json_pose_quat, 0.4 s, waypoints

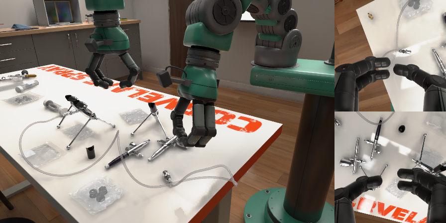R 725 -446 156, -1 0 -100, 31 -95 0, 24, tips 0 -22 129, 12 19 130, -12 19 130. L 787 -205 99, 32 -4 -95, -50 -86 -13, 5, tips 0 14 129, 12 -8 130, -12 -8 130. Camera 1137 4 345, -75 -53 -40, -57 82 -3
{"right": {"position": [0.725, -0.446, 0.156], "rotation": [0.001, 0.987, 0.159, -0.003], "gripper": 0.024, "thumb": [0.000, -0.022, 0.129], "index": [0.012, 0.019, 0.130], "middle": [-0.012, 0.019, 0.130]}, "left": {"position": [0.787, -0.205, 0.099], "rotation": [0.024, -0.949, 0.267, -0.164], "gripper": 0.005, "thumb": [0.000, 0.014, 0.129], "index": [0.012, -0.008, 0.130], "middle": [-0.012, -0.008, 0.130]}}

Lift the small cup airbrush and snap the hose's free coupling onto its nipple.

{"right": {"position": [0.763, -0.403, 0.102], "rotation": [-0.001, 1.000, -0.011, 0.001], "thumb": [0.000, -0.021, 0.129], "index": [0.012, 0.020, 0.130], "middle": [-0.012, 0.020, 0.130]}, "left": {"position": [0.808, -0.239, 0.057], "rotation": [0.022, -0.944, 0.273, -0.183], "gripper": 0.004, "thumb": [0.000, 0.011, 0.129], "index": [0.012, -0.009, 0.131], "middle": [-0.012, -0.009, 0.131]}}
